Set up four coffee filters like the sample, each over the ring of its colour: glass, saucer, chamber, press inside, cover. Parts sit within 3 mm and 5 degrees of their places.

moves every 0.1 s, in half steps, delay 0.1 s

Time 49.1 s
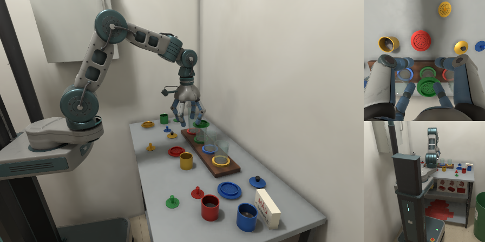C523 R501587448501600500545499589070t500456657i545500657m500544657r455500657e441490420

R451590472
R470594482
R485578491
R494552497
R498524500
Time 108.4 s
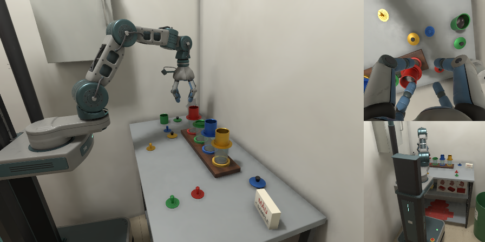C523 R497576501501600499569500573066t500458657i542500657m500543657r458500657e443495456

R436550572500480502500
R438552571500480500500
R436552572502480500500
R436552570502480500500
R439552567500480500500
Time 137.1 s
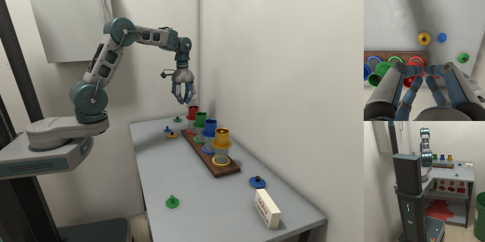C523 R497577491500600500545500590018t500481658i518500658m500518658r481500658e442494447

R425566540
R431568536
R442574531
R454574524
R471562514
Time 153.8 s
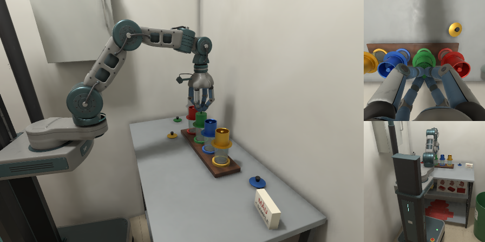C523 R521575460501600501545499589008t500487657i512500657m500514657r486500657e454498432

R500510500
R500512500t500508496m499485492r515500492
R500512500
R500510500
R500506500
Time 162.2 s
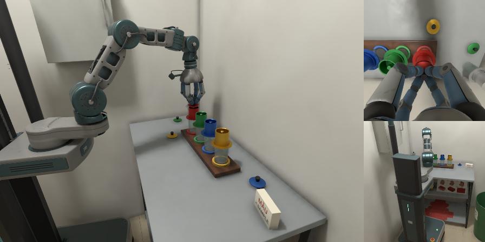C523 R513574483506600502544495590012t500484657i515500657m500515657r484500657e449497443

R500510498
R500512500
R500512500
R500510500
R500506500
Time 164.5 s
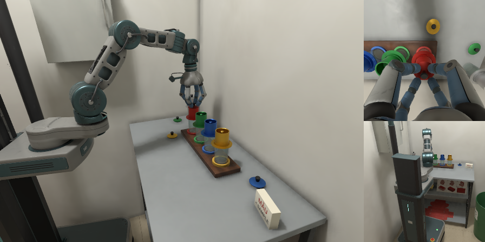C523 R513574483506600503544495589030t500475657i524500657m500524658r476500657e449497443

R477474558
R467504585498500502500
R464534591498500502500
R463552589
R463556589500500502500
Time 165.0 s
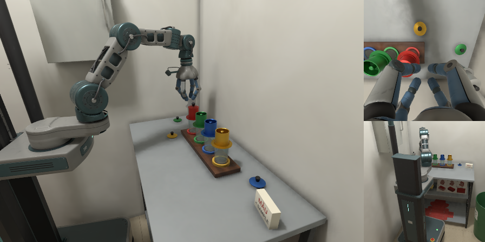C523 R505576503504600501544497590030t500475657i524500657m500524658r476500657e448500456

R463556589500500504500
R463556587
R465558587500500502500
R463558589500500502500
R467562583
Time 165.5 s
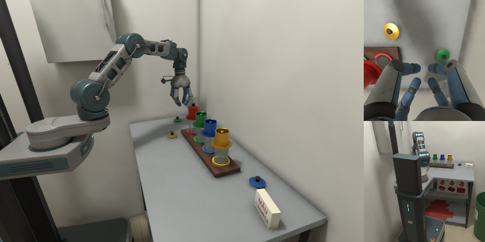C523 R496589524501600501545499589030t500475657i524500657m500524658r476500657e448511473

R472564573500500500500
R480558548500500500500
R490546525
R497526508
R500508500500500500500
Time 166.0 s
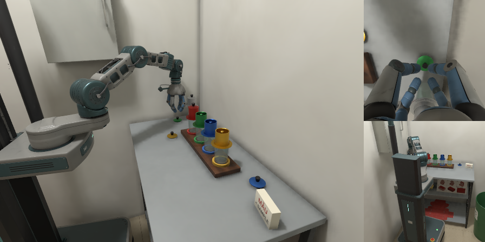C523 R491604538500600500545500589030t500475657i524500657m500524658r476500657e447520483

hold
hold
R500510500
R500522500
R500538500
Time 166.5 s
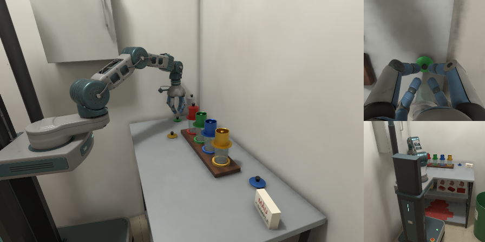C523 R490606538500600500545500589030t500475657i524500657m500524658r476500657e447521484

R500546500
R500542500
R500528500
R500514500
hold
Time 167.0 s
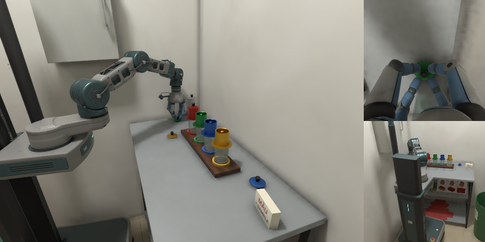C523 R491615538500600500545500589030t500475657i524500657m500524658r476500657e448525485

hold
hold
Rt500504500i495500500m500494500r505500500
hold
Rt500504500m500494500r505500500
Rt500504500i495500500m500494499r505500500
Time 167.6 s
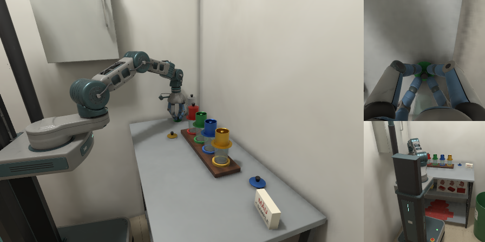C523 R491615538500600500545500589021t500479657i520500657m500519658r480500657e448525485

Rt500504500i495500500m500494499r505500500
Rt500504500i495500500m500495500r505500500
Rt500499500i495500500m500501500r502500500
Rt500503498i495500497m500495497r505500497
Rt500507496i490500494m500489494r511500494
Rt500510495i486500491m500484491r516500491
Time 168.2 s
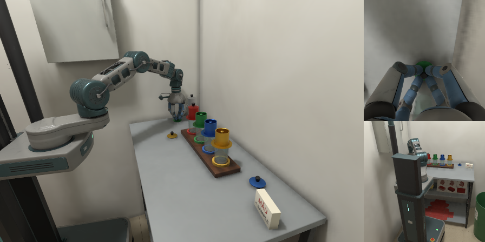C523 R491615538500600500545500589014t500482657i516500658m500515657r484500658e448525485

Ri486500492m500486492r515500492
R500496500
R500488500m500487493
R500476498
R502454496
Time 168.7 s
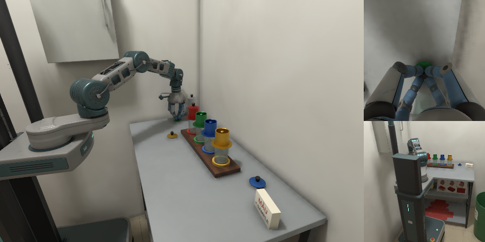C523 R490613538500600500545500589012t500483656i515500657m500514656r485500657e448524485

R505428492
R508410481
R511404469
R516406456
R520412446
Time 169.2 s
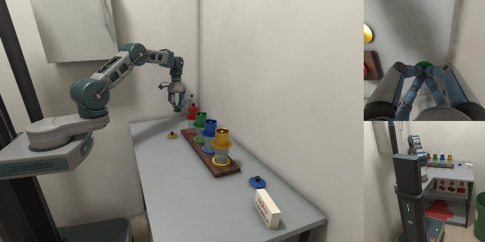C523 R493593533501600500545500589012t500483656i515500657m500514656r485500657e446513478

R525422436
R528430427
R531438419
R533446415e511476439
R535454411
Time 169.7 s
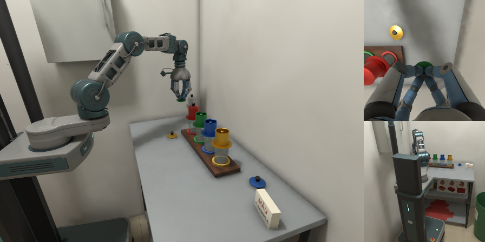C523 R501573512501600500545500589012t500483656i515500657m500514656r485500657e448503463

R534460407
R534466407
R536470407
R538474404
R538478402
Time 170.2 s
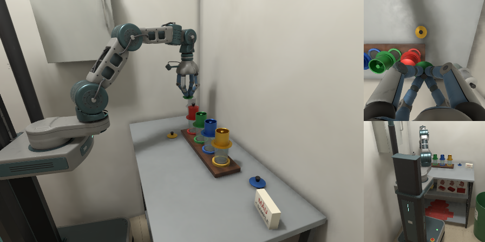C523 R509564490500600500545500589012t500483656i515500657m500514656r485500657e450498448

R538486402
R538494402
R535512409
R530538423
R522552446
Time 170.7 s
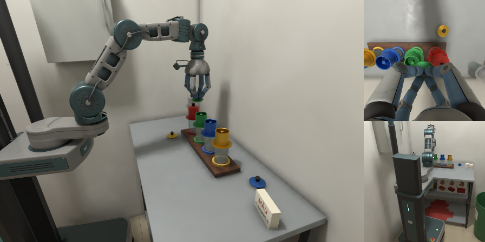C523 R519564465500600500545500589012t500483656i515500657m500514656r485500657e453498435

R512548473
R503530492
R500514498
hold
hold
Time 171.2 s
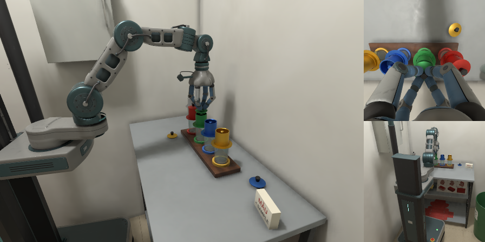C523 R521573460500600500545500589012t500483656i515500657m500514656r485500657e455498433

hold
hold
R500502502
R498506502
R498510500
R500512500
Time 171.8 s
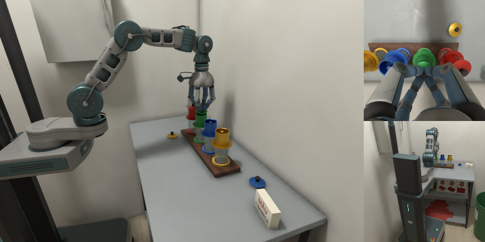C523 R521574460500600500545500589012t500483656i515500657m500514656r485500657e455498434

R500512500
R500512500
R500510500
R500506500
R500500500
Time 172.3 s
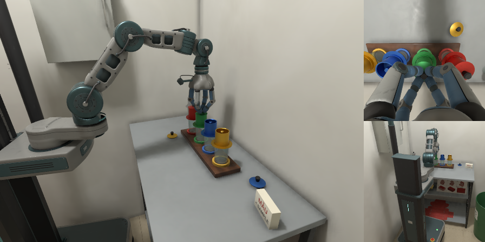C523 R521576460500600500545500589012t500483656i515500657m500514656r485500657e455499434

Rt500507497m499487493
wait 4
Rt500506497i489500494m499489494r513500493
Rt500503499i495500498m500495498r505500498
Rt500499500i501500500m500501500r499500500
Rt500497500i503500500m500503500r497500500
Rt500495500i504500500m500505500r495500500
Rt500493500i507500500m500508500r493500500
Rt500496500
Rt500498500
R500498500t500500501
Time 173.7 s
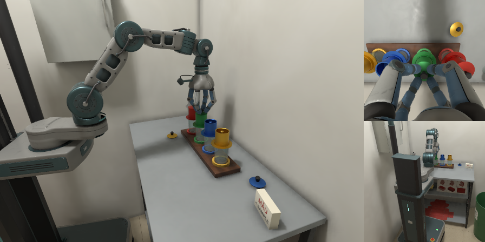C523 R521576460500600500545500589028t500476656i523500657m500523657r477500657e455499434

R500486500
R498472500i501500500
R483458511
R462452525
R439474539
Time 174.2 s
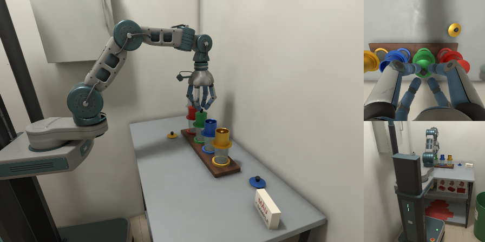C523 R519570461500600500545500589029t500476657i524500657m500524657r476500657e451496434

R424506547
R420532551
R422542551
R426552546
R431560544
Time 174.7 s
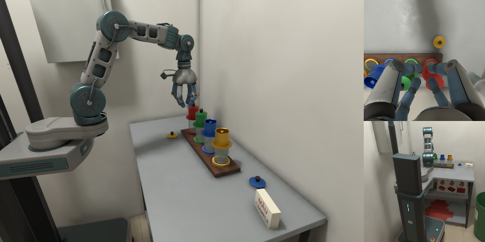C523 R497576475501600499545500589029t500476657i525500657m500524657r476500657e440490437

R439570539
R449580532
R462586523502500502500
R475586516
R485570509
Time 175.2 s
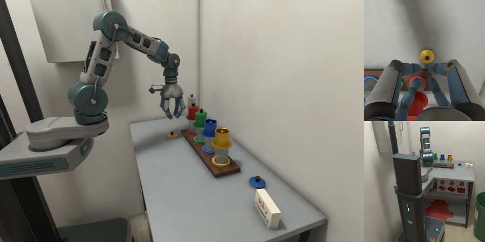C523 R486595482500600500545500589029t500476657i525500657m500524657r476500657e440492444

R492550505
R498526500
hold
hold
hold
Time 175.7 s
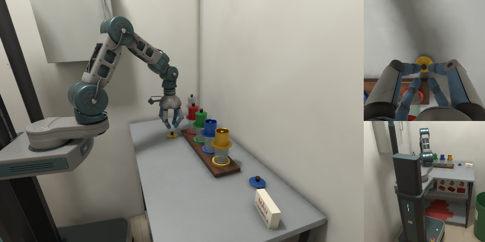C523 R484604483500600500545500589029t500476657i525500657m500524657r476500657e442494446

hold
R500512500
R500524500
R500538500
R500546498
R500542500
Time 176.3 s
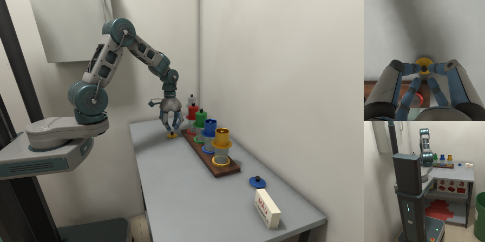C523 R484610483500600500545500589029t500476657i525500657m500524657r476500657e445497448

R500530500
R500514500
R500504498
hold
hold
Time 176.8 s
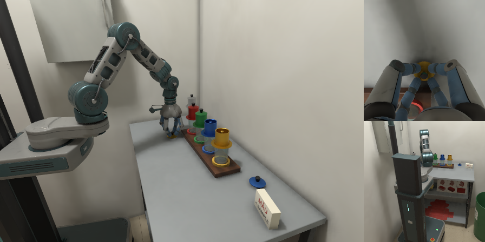C523 R484615483500600500545500589029t500476657i525500657m500524657r476500657e447498450

hold
Rt500505500i496500500m500496500r504500500
hold
Rt500505500i496500500r504500500
Rt500505500i496500500m500496500r505500500
Rt500505500i496500500
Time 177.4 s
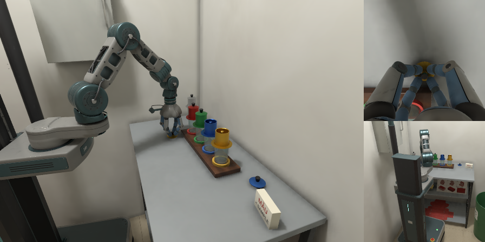C523 R484615483500600500545500589019t500482658i520500657m500520657r480500657e447498450

Rt500505500i496500500m500496500r505500500
Rt500505500i496500500m500496500r505500500
Rt500500499i496500500m500501500r501500500
Rt500503498i498500498m500497498r503500498
R500498500t500507496i492500495m500491495r509500495
R500488500t500510495i488500493m500485493r514500492
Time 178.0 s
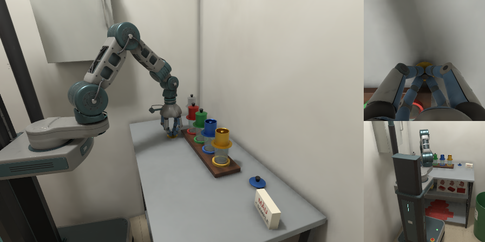C523 R484615483500600500545500589014t500486657i517500657m500518657r484500658e447498450

R500476500t500508497i490500496m500489495r511500495
R502454498t500507497i491500496
R503428494
R509408487i490500495m500489495r511500495
R516402479t500508496i489500494m500487494r512500494
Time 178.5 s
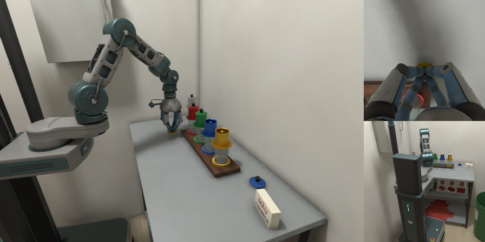C523 R485603482500600501545500589012t500487657i516500657m500517657r485500657e441492444

R525406468t500509495i487500493m500486493r514500492
R533410457t500510495m500485493
R540418447
R545430438
R552442431
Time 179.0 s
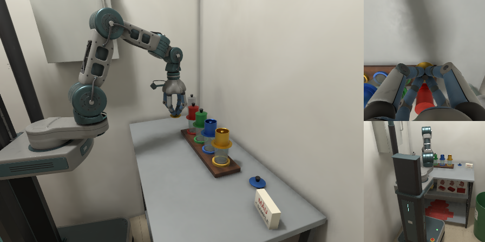C523 R493580472500600501545499589011t500487657i515500656m500517657r485500657e437488433

R558452425
R560462421
R559470419
R561478417
R563486416
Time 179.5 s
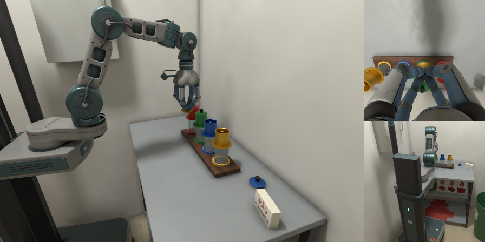C523 R508569452500600501545500589011t500487657i515500656m500517657r485500657e443490424

R563492416
R563496414
R563500414
R563504414
R561508419
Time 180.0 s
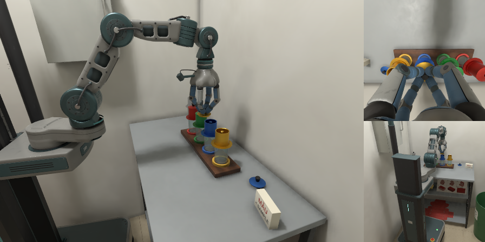C523 R525567429499600501545500589011t500487657i515500656m500517657r485500657e456497416

R558512421
R547518438
R529526463
R513522485
R504510496
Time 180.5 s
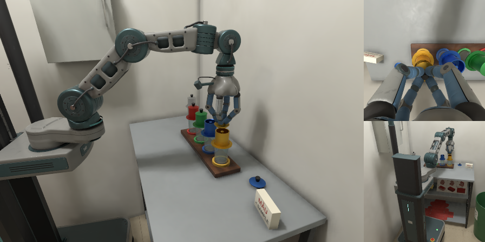C523 R536572413499600501545500589011t500487657i515500656m500517657r485500657e465506411

hold
hold
hold
R498504500
R496508498
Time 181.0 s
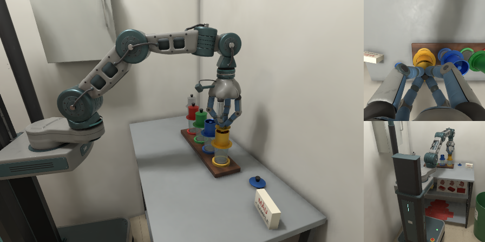C523 R537572413500600500545500589011t500487657i515500656m500517657r485500657e464506411

R498510498
R500510500
R500512500
R500512500
R500512500
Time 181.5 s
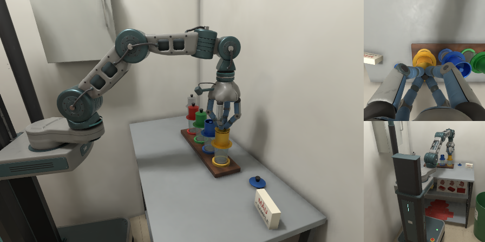C523 R536575413500600500545500589011t500487657i515500656m500517657r485500657e464506411

R500508500i487501494m500484492r514501493
R500500500
R500500500t500509496i487501494r514501493
Ri487501493r514501493
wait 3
Rt500508496i488501494m500486493r513501494
Rt500504498i495500497m500494497r506500497
Rt500499500i501500500m500501500r499500500
Rt500497500i503500500m500503500r497500500
Rt500496500i504500500m500504500r496500500
Rt500489500i509500500m500509500r491500500
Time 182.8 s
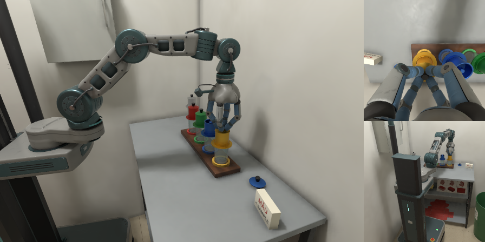C523 R536576413500600500545500589016t500485658i518500657m500519657r483500657e464506411

Rt500491500i506500500m500506500r493500500
Rm500502500
Rt500499500
R500486500500502498500m500499500
R500468500500504496500i500500501
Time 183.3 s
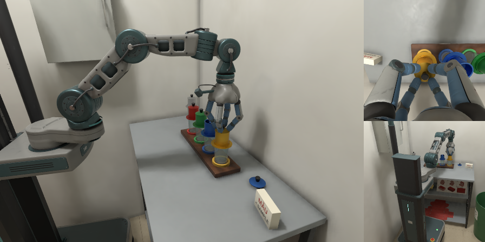C523 R536576413500600500545500589030t500475658i524500657m500524657r475500657e464505411

R511454487501506492500
R532448469501508490500
R550478452503512488500
R563524443503512488500
R565558438503514486500
